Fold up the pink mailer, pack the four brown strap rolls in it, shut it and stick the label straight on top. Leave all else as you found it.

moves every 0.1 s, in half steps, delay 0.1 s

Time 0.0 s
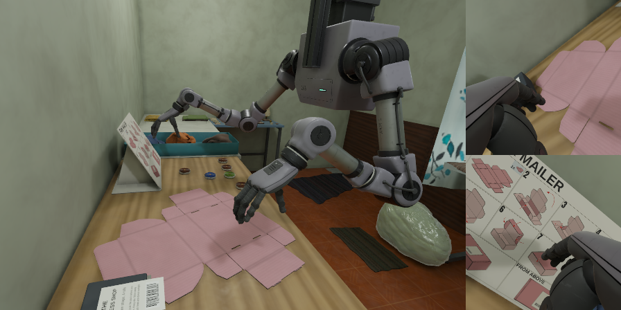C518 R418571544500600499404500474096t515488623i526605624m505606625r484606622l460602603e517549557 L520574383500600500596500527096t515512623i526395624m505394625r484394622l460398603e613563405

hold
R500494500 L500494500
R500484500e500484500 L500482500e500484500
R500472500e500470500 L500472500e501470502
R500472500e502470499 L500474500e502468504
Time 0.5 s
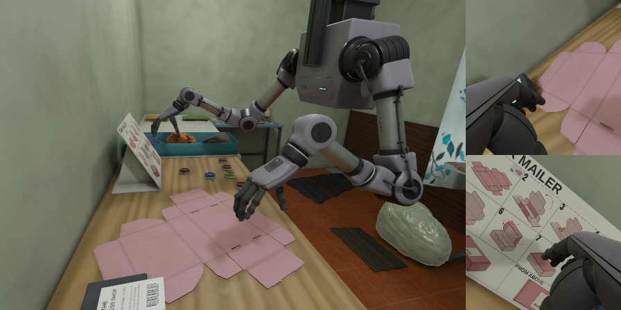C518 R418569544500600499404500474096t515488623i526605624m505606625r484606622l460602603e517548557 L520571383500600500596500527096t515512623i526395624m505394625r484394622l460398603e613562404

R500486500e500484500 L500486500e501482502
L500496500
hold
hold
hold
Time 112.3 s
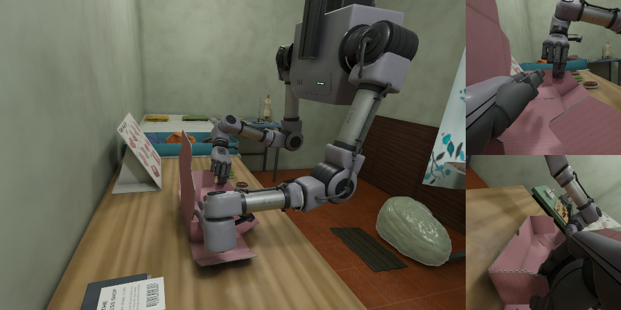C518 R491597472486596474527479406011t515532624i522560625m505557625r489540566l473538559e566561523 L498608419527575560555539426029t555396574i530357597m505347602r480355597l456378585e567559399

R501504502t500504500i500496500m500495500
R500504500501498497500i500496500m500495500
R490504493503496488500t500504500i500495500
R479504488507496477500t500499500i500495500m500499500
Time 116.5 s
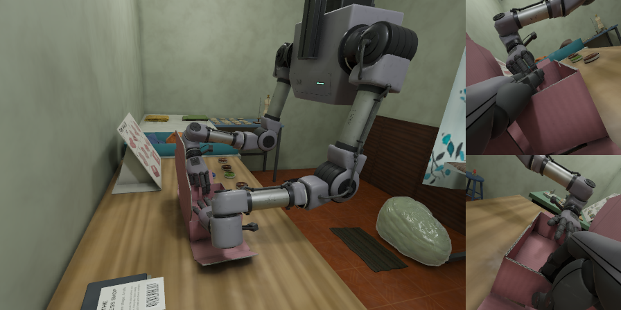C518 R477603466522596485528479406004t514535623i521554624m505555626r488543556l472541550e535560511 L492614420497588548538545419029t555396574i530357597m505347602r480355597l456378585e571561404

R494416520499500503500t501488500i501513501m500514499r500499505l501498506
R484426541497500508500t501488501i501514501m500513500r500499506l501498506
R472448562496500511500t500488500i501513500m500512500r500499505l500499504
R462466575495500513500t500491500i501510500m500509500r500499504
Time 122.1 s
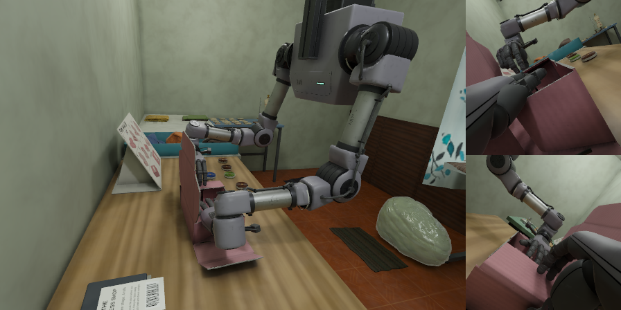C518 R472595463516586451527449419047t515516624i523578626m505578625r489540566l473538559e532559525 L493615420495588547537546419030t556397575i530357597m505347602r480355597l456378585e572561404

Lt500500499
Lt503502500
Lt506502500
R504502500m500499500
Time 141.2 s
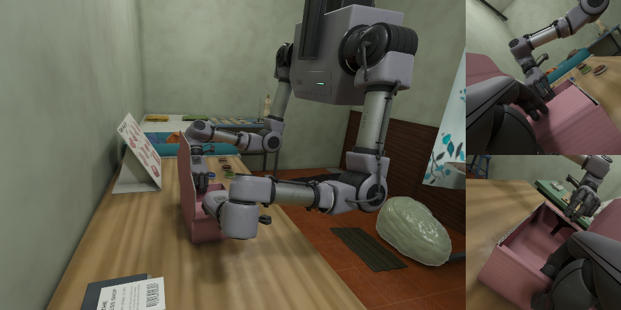C518 R474604463504599488534487407004t514533624i521551623m505551623r488543556l472541551e539560505 L493596408482585549530553420060t515484624i525408626m505409627r489460566l473462560e581560391

L508502483510500502500i498517500m500511499
L514502465524500509500i499514500m500511499
L521504446532500512500m500510499
L520502444535500513500m500509498
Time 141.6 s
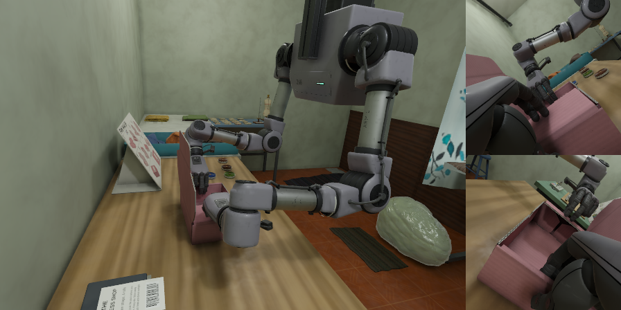C518 R474604463504599487534487407004t514532624i521551623m505551622r488543556l472541551e539560505 L495595404479578558527562426050t515484624i523421625m505417626r489460566l473462560e583558382

L515498457536500512500m500508498
L508492479536498512500
L498486505525498510500
L491482528511500504500
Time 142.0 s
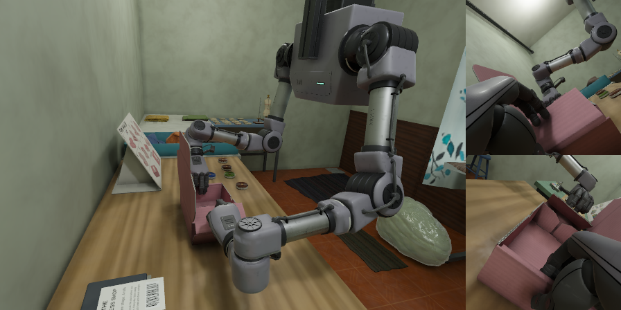C518 R474604463504599487534487407004t514532624i521551623m505551622r488543556l472541551e539560505 L497594398473561574522579443045t515484624i523422626m505424624r489460566l473462560e581555376

L487486539492502497500m500499501
L488498536475500490500m500497501
L492506526465500487500m500497501
L494508520465500487500m500498500
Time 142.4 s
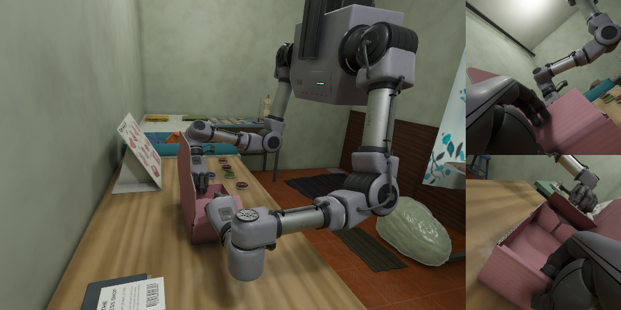C518 R474604463504599487534487407004t514532624i521551623m505551622r488543556l472541551e539560505 L494592405474564572523577440046t515484624i523422625m505424625r489460566l473462560e582557381

L494512516463500487500m500499500
L497518512465500486500
L498514505473500490500
hold
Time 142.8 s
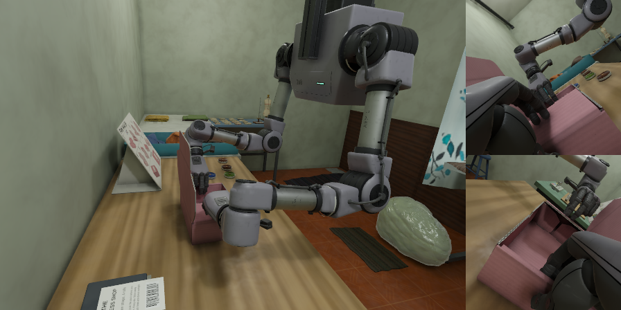C518 R474604463504599487534487407003t514532624i521551623m505551622r488543556l472541551e539560505 L493595408482584551530554422047t515484624i523422625m505421625r489460566l473462560e581560391

hold
Lm500502500
L500502500
L498506510491500495500
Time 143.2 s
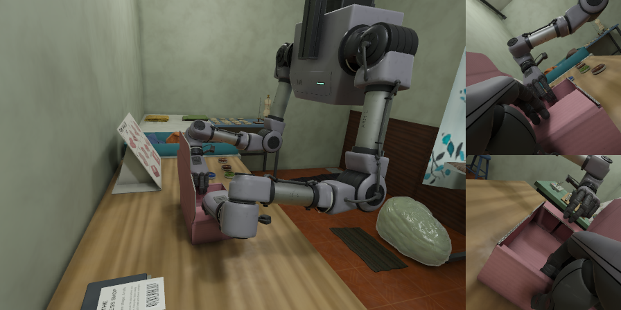C518 R474604463504599487534487407004t514532624i521551623m505551622r488543556l472541551e539560505 L493596408482585549530552420047t515484624i523422625m505421625r489460566l473462560e581560391

L494510520478498490500m500503500
L493512523468498488500
L494516516465500487500
Rt505532486i499485492m500487492 L497522508465500486500
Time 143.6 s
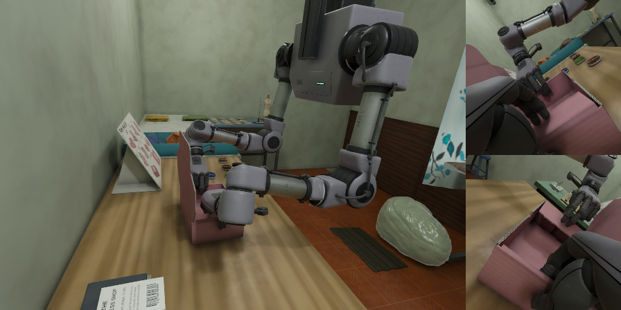C518 R474604463504599487534487407003t514532624i521551623m505551622r488543556l472541551e539560505 L492598411486592537533539414046t515484624i523422625m505423625r489460566l473462560e579561400

L498528505465500486500
L502522504473502490500
L503512501
Lm500500501
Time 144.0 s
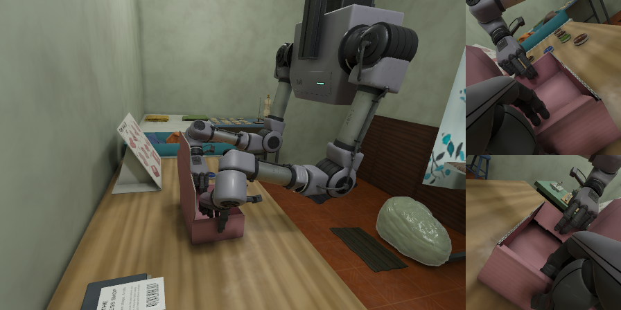C518 R474604463504599487534487407003t514532624i521551623m505551622r488543556l472541551e539560505 L492602412495599516535516408047t515484624i523422625m505423625r489460566l473462560e573561413

hold
hold
L503506496t500499500i500501500m500501500
L504512494t500496500i500505500
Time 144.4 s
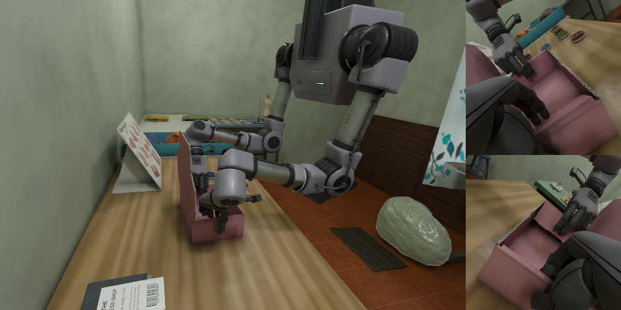C518 R474604463504599487534487407003t514532624i521551623m505551622r488543556l472541551e539560505 L492603411495599514535515408047t515484624i523422625m505422626r489460566l473462560e572561414

L504510494t500495500
L504504494i500499500
L506502493t500494500i500503500m500504499
L505502491t500494499i500504499r500500498l500500499
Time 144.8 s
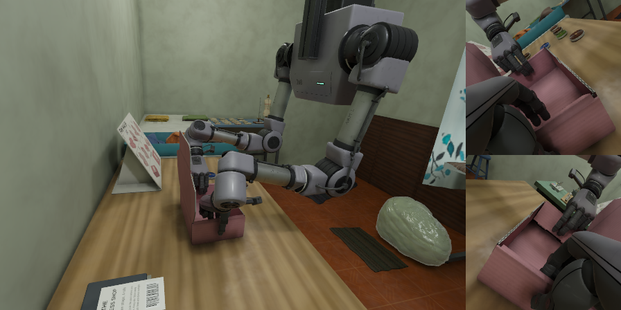C518 R474604463504599487534487407003t514532624i521551623m505551622r488543556l472541551e539560505 L492604411495599514535515407043t515482624i523425626m505423626r489460566l473462560e573561413

L507502490i499507499m500506498l500500498
L507502490t501494499r500500497
L507502490t501493499m500505499l500500498
L506502489
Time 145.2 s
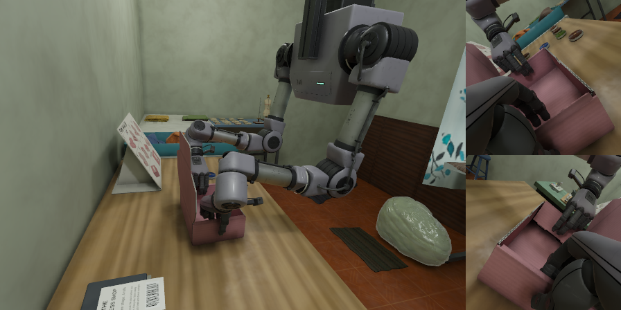C518 R474604462504599487534486407003t514533624i521551623m505552622r488543556l472541551e539560504 L493604410495599514535515407039t515480624i523426625m505426625r489459565l473462558e573561412

L506502489t500494499i500505499
Rt505530487i499483491 L505502487l500499499
L507502486t500494499i500506499m500505499
L507502486502498499500
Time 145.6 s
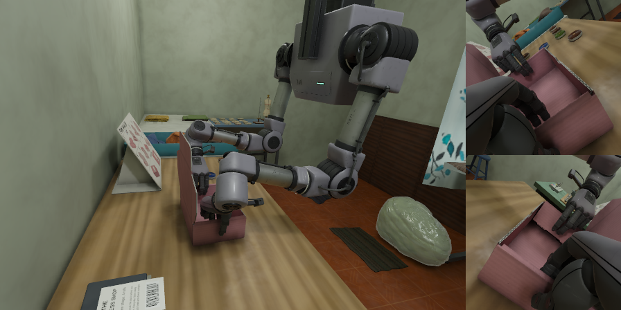C518 R474604462504599486534486407003t514534624i521552624m505553623r488543556l472541551e539560504 L493604409495599514534515407037t515478624i523427625m505426625r488458564l473462557e574561411

Rt505529488m500484491 L507502486511498504500
L507502486521498508500
L508502483528498509500i500504499r500501499
L508502485528498507500
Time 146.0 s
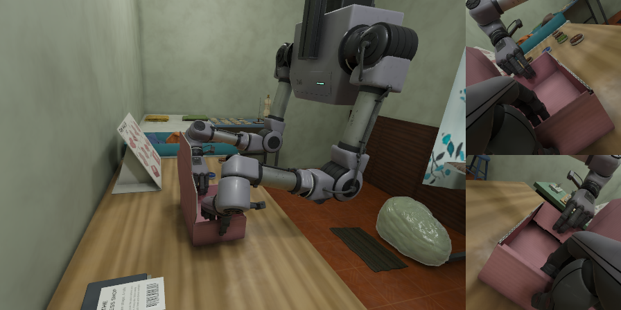C518 R474604461504599486534485407003t514534624i521553624m505553623r488543556l472541551e539560504 L494603408491597523533525409035t515478624i523427625m505427625r488457564l473462556e577561403

L506506493509498500500t500496500i500503500m500503500r500502499
L501506502486498493500t500499500
L500508504475498490500
L500508504474498488500t500497499i500505499m500505499
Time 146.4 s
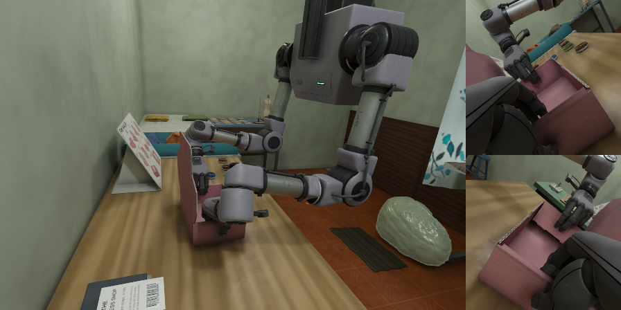C518 R474604461504599486534486407003t514534624i521552623m505553623r488543556l472541551e539560504 L494603407490596526534527410031t515474624i523428625m505428625r488458562l473462556e578561402

L502506504483500492500i500505499
L503506501494500496500i500504500l500500501
hold
L503504501i500503500m500503500
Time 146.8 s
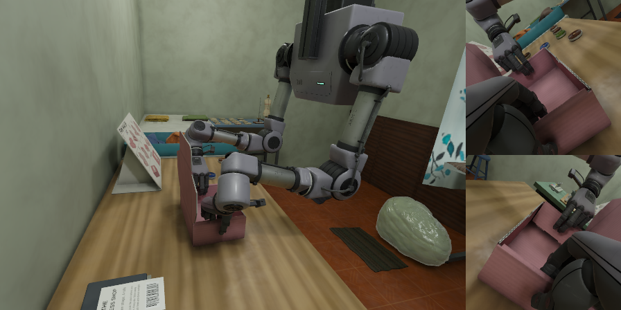C518 R474604461504599486534486407003t514534624i521552623m505553623r488543556l472541551e539560504 L494603407495599514535515408025t515471623i522431625m505431625r489459561l473462556e575561409

L502504499502500499500t500498500i500504499
Ri499481490m500484490 L505504496512500503500
L508502489524498509500m500503499l500500499
L510502484531498510500t500497500
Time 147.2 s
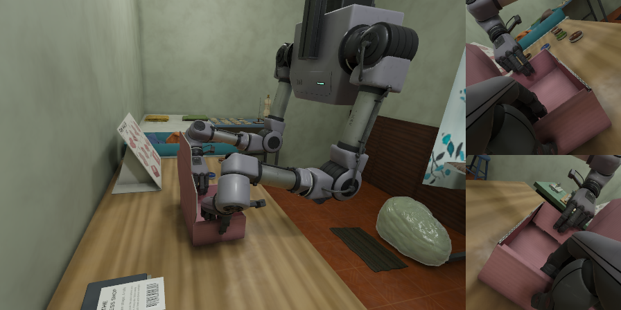C518 R474604462504599486534486407003t514534624i521552623m505553623r488543556l472541551e539560504 L494603407494598517535518408024t515471623i522432625m505431625r488459561l473462557e575562407

L510502484528498509500i500504500m500504499r500501500
L508508489510498502500t500498500r500500499l500500499
L504516498489500494500t500498499i500506499m500505498r500500498l500500498
L502524504478500490500t501495499i499508498m500508498r500500497
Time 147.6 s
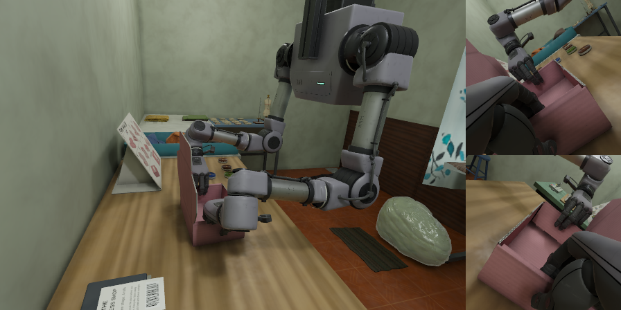C518 R474604461504599486534486407003t514534624i521552623m505552622r488543556l472541551e539560504 L495603405488594532534534413023t515468623i522431626m505430626r489459562l473462556e580561397

L502532504474500488500t501494499i499508498m500507498r500500498l500499498
L504538503475500485500r500500498l500499498
Rt505528488 L505544502476498482500t500496499i500505499m500504499l500499498
L507544501486498484500m500504499r500500501l500499498
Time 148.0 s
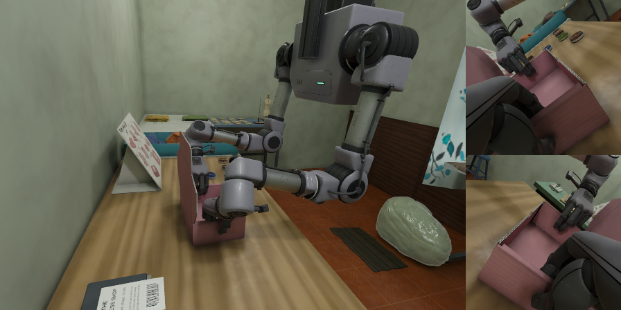C518 R474604461504599486534486407003t514534624i521552623m505553622r488543556l472541551e539560504 L494604406491598515535518408012t516464622i522437624m505437624r488457556l472461553e577561407

L508540498i500504500r500500501
Lm500502500
L510534498t500497500i500502500l500500499
L512518497508498489500t500499500m500501500
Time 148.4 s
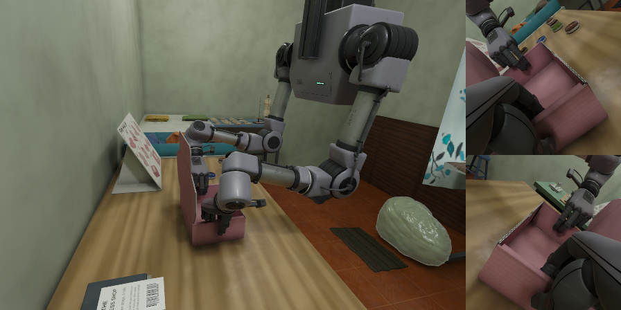C518 R474604461504599486534486407003t514534624i521552623m505553622r488543556l472541551e539560504 L494605406492599508535510407011t516465622i522439625m505439624r488457554l472460551e575561412

L514504496512498492500t500500501i500500499m500500501r500501503l500500501
L512502497511500495500t500502501i500499500m500499501r500501503l500501502
L510502498r500502504l500501503
Lt499505501i500498501m500499500r500503509l501502507
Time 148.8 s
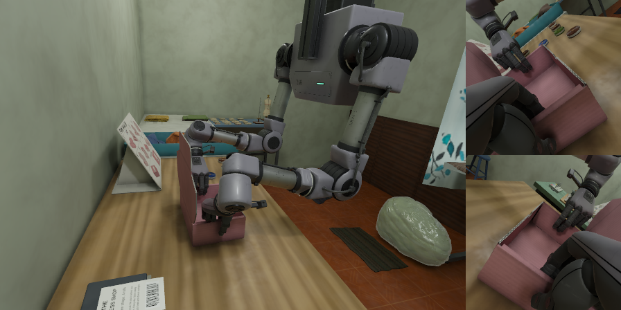C518 R474604461504599486534486407003t514534624i521552623m505553622r488543556l472541551e539560504 L494604406494599512535514407014t516466623i522437625m505437625r488457557l472460552e576562409

Lm500499500r500503510l501502506
Lr500501509l500501505
Lt500499500i500501500
Lt500495500r500499502
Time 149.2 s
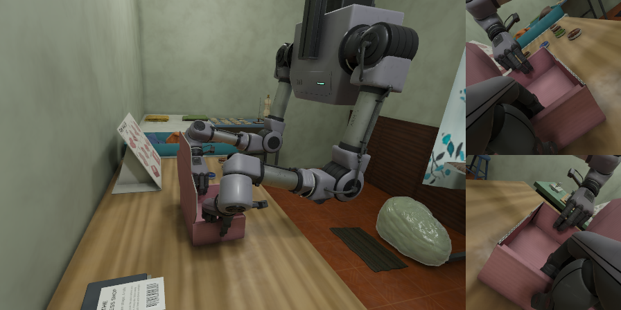C518 R474604461504599487534486407003t514533624i521552623m505552622r488543556l472541551e539560504 L495604405494599513536514408021t515470624i522434626m505434626r489461564l473463559e576562408

hold
Lt500495500i500502499
Lt500496500
Lt500496500
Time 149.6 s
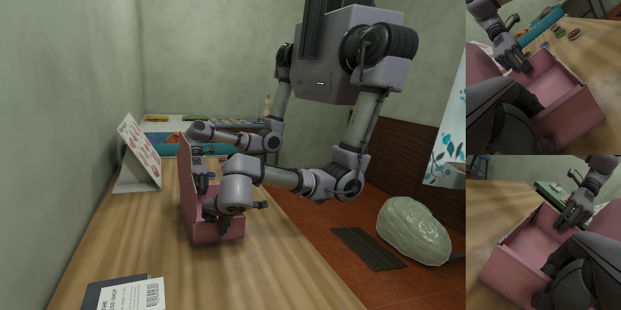C518 R474604461504599487534486407003t514533624i521552623m505552622r488543556l472541551e539560504 L495604405494599513536515408016t515466624i522434626m505434626r489460565l473462559e576562408

Lt500496500
Lt500496500i500501500
Lt500496500
Rt504528489i498480489m500484489 Lt500498499i500502500m500503499
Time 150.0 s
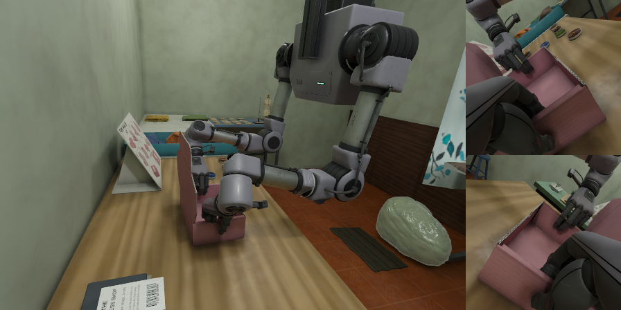C518 R474604461504599487534486407003t514533624i521552623m505552622r488543556l472541551e539560504 L495604405494599513536515408012t515461625i522434626m505434626r489460565l473462559e576562408

Lt502485494i499509497m500509496r500499500l500500499
Lt504474487i499515495m500515493r500500497l500500497
Lt505468483i499518493m500518492r500500497
Lm500516493r500500497
L504506503i499514495m500513494r500499497l500500498
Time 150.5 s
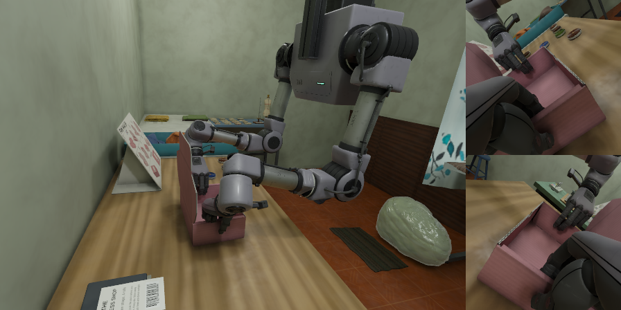C518 R474604461504599487534486407004t514533624i521552623m505552622r488543556l472541551e539560504 L495604405494599513535514408005t515459624i522439624m505439624r489459563l473462557e576562408

L504504500511498499500t505469483i499512496l500500498
L504502498522498505500r500499497l500500498
L504500494528498509500l500499498
L504498494531500510500
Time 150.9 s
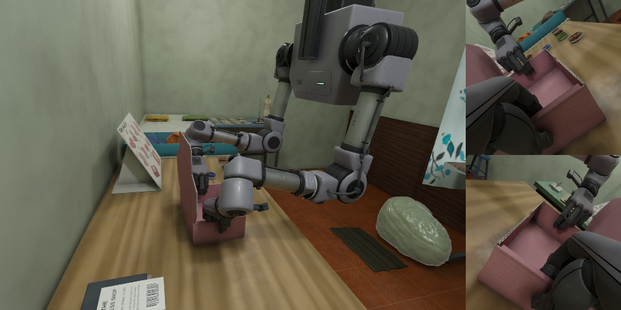C518 R474604462504599487534486407004t514533624i521551623m505552622r488543556l472541551e539560504 L495604405492598519535521409003t515458623i522439625m505439624r488457560l473462555e578562404

L502498499512500503500t505471484i499514494r500500498l500499498
L499500503489498494500
L499502507477498489500
L499502507474500488500t505472485i499515494m500514493r500500498l500499498
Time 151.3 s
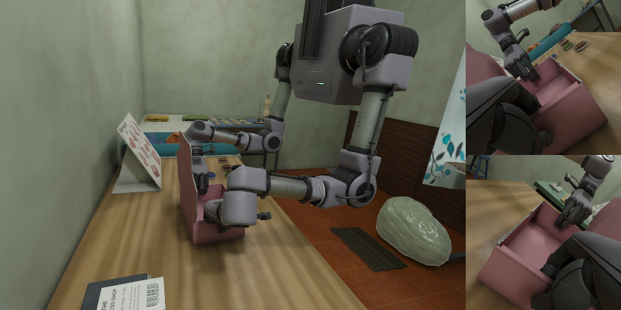C518 R474604462504599487534486407004t514533624i521551623m505552622r488543556l472541551e539560504 L495604405490597523535525410003t515457623i522438625m505438625r488456558l473461552e578562403

L500502504482500491500
hold
hold
Rt505530488m500485491 L502510499
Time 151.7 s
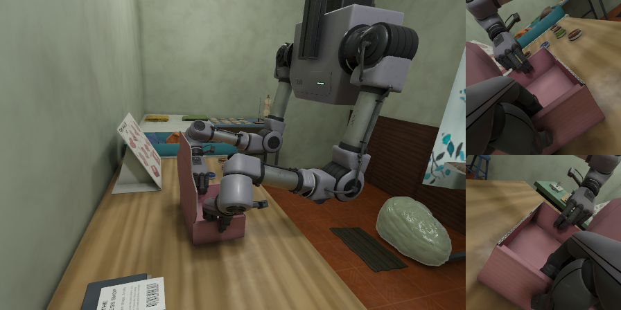C518 R474604462504599487534486407004t514533624i521551623m505552622r488543556l472541551e539560504 L495604405494599514536515408003t515457623i522438625m505438625r488456556l472460551e576562408

L502516499498500496500
L502522499496500495500
L503526501
L503532501497500495500
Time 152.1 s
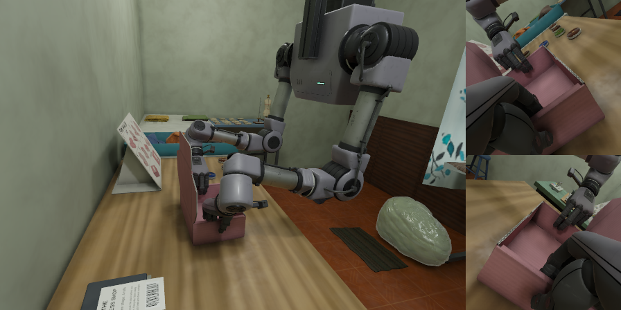C518 R474604462504599487534486407004t514532624i521551623m505552622r488543556l472541551e539560505 L495604405494599512535513407003t515457623i522438625m505438625r488456556l472460551e576561409

L503538501
L503538501498498492500
hold
hold
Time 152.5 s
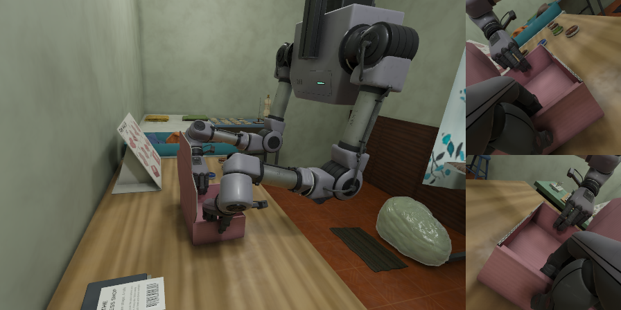C518 R474604462504599487534486407003t514532624i521551623m505551622r488543556l472541551e539560505 L495604405493599510535512407003t515456623i522438625m505438625r488456556l472460551e576561410

hold
hold
Lt503480490i499510496m500510495r500501500
Lt501494498i500503499m500503499r500501500
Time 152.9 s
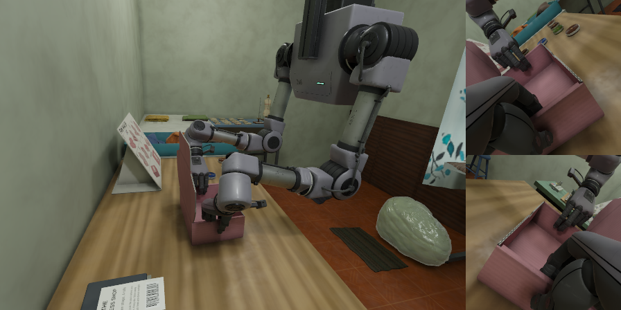C518 R474604462504599487534486407003t514532624i521551623m505551622r488543556l472541551e539560505 L494604405493599510535512407003t515456622i522438625m505438625r488456556l472460551e575562410

L510538502t500501500i500499500m500500501r500500499
L510538502m500499500r500499500
L512540501r500500501
Lr500500501
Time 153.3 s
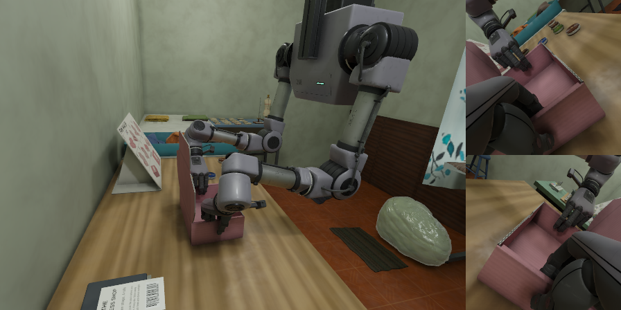C518 R474604462504599487534486407003t514532624i521551623m505551622r488543556l472541551e539560505 L493605405492599510535512407007t515460623i522437624m505437625r488456555l472460551e575562410

hold
Lt500497499i500501500m500501500
Lt500496499i500502500m500502500
Li500503500m500503500r500499502
Rt504523492i499485492m500489493 Lt500497499i500501500m500501500
R506504504t501508498i500495498m500496498 L513532500t500503499i500496500m500496500r500500503l500501501
R506502504t500499500i500501500m500501500 L513524500t500514500i501490500m500491500r500502505l500501504
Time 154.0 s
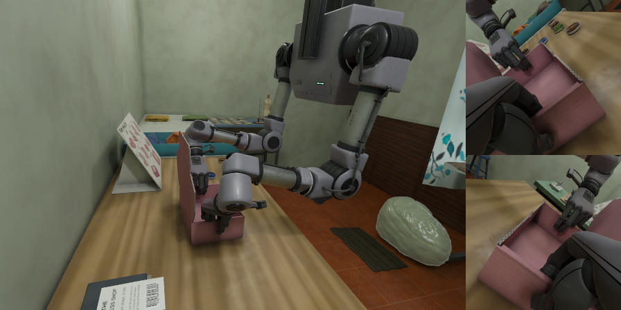C518 R474604462504599487534486407004t514532624i521551623m505551622r488543556l472541551e539560505 L493605405491599510535512407007t515460623i522438625m505438625r488456555l472460551e576562410

R506498504 L512516501t500521500i501486500m500486500r500503510
R506496504i500501500m500501500 L512508501t500521501i501487500m500488500r501503512l500501505
R504494503t500500499 L510502502t500516501i501489500m500490500r500500510l500501505
R501488502t500498500i500503500m500503500 L506490504t500512501i501490500m500491500r500500509
